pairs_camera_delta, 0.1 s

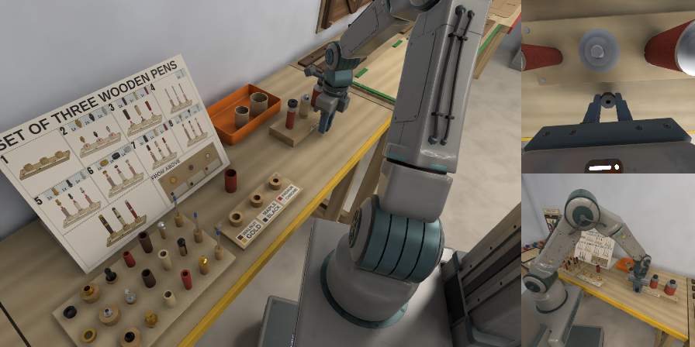R 192 -141 967, -5 68 73, 61 -56 56, 25. Base. Camera 1495, 5 -68 -73

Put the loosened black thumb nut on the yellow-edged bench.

position x=+0 y=+10 z=+11 rotation rx=+0.2 ry=+1.9 rz=+1.5 grip=-25 | base forward=+0 left=+0 turn_left=+0.0
